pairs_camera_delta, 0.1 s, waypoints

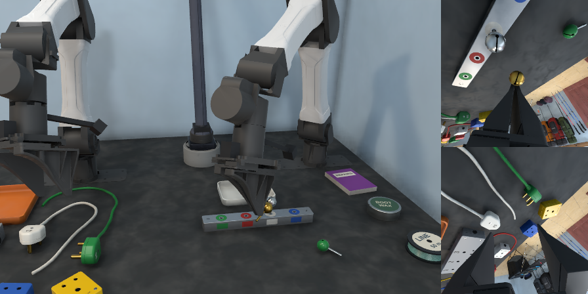R -290 74 675, 5 100 -7, 84 -8 -54, 75. L 71 113 704, -11 99 -6, 61 2 -79, 3. Camera 439, 1 -93 -38

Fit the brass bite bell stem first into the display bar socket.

L: position x=-3 y=-6 z=+0 rotation rx=+0.2 ry=+4.8 rz=-2.9 grip=-3
